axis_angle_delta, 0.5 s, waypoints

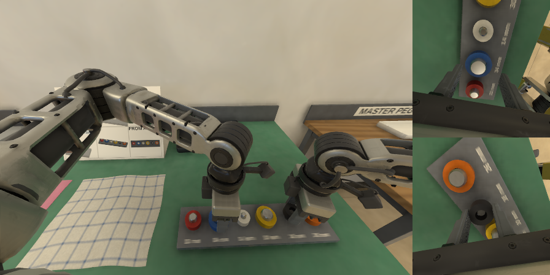R 364 -139 55, 0 0 -100, -100 -1 0, 38. L 292 42 84, -1 0 -100, -97 -26 1, 65. Base. Camera 123 26 430, 77 24 -59, 30 -95 0

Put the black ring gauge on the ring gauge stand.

right position: 0.0 0.0 -2.3; rotation: 0.69 -0.63 -0.36 0.1; gripper: 2.8
left position: 0.0 0.0 0.0
base: 0.0 0.0 0.0
